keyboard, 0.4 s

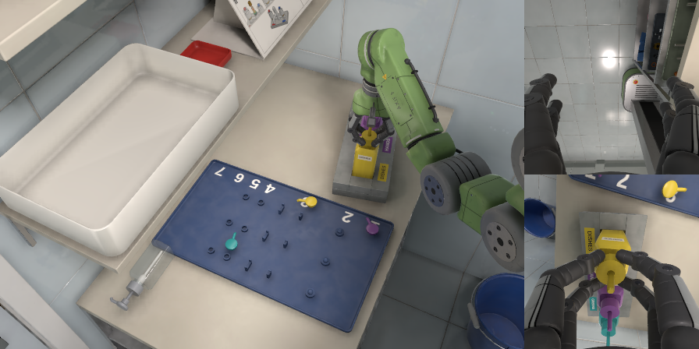R 200 858 817, 0 100 0, -98 0 20, 12, tips 19 -15 146, 18 13 146, -18 14 146, -18 -15 146. L -259 830 109, 0 100 0, 51 0 86, 126, tips 18 74 147, 18 -74 147, -18 -74 147, -18 74 147. Base. Camera 1873, -5 77 64, 100 7 0

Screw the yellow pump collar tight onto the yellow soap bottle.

R> e45 x12
